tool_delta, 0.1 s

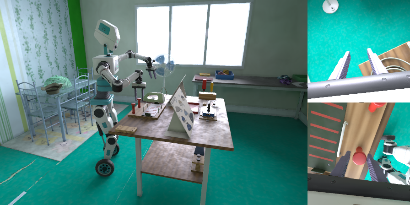R -140 570 1772, 0 100 0, -99 -1 13, 51. L -4 483 2409, 24 90 38, 84 1 -55, 52. Base. Camera 679, 0 32 95, 100 0 0

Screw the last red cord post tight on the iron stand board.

R500501500500500496500 L500500500 B500500500
